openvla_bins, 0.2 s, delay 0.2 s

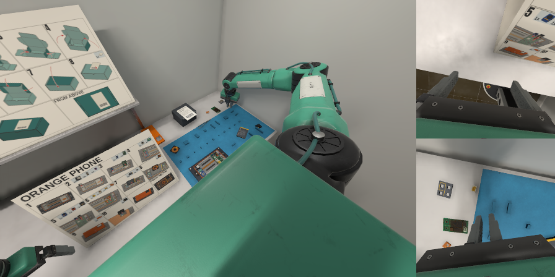R 146 -224 948, 11 43 89, 87 39 -29, 14. L -457 368 389, 0 60 80, 73 -54 41, 110. Base. Head -42 53. Camera 687, 0 -60 -80

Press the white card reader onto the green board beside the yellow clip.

134 114 143 130 152 157 31 128 128 128 128 128 128 255 128 128 128 128 128
